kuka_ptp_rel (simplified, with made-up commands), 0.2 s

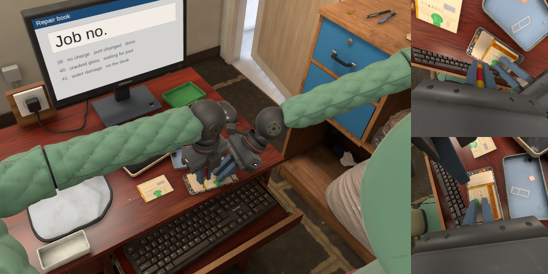R joints 87 62 -121 121 96 -24 -36, 605 -191 21, 12 66 -74, 98 -18 0, 13. L joints 73 18 -93 109 72 -87 -81, 597 -132 59, 0 0 -100, 11 -99 0, 13. Torso joints 659. Base. Camera 95 211 824, 58 -40 -71, -53 -85 4

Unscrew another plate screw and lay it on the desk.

R: GRIP(13.0)
L: PTP_REL {A1 1.71, A2 -0.16, A3 -1.84, A4 -0.10, A5 1.19, A6 1.93, A7 -23.00}
L: GRIP(0.0)
